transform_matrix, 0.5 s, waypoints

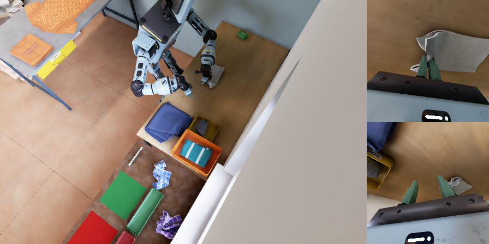R 473 -298 174, 18 29 -94, -84 55 0, 50. L 508 -64 62, 9 15 -98, -9 99 15, 6. Base. Camera 958 -1069 1725, -23 31 -92, 84 54 -3
right matrix: -0.516 -0.836 0.185 0.473 -0.786 0.548 0.286 -0.298 -0.340 0.002 -0.940 0.174; gripper: 0.050
left matrix: -0.992 -0.086 0.092 0.508 -0.071 0.985 0.155 -0.064 -0.104 0.147 -0.984 0.062; gripper: 0.006
base: 0.000 0.000 0.000

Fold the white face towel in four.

right matrix: -0.516 -0.836 0.185 0.473 -0.786 0.548 0.285 -0.298 -0.340 0.002 -0.941 0.174
left matrix: -0.993 -0.073 0.093 0.505 -0.069 0.996 0.049 -0.030 -0.096 0.043 -0.994 0.102
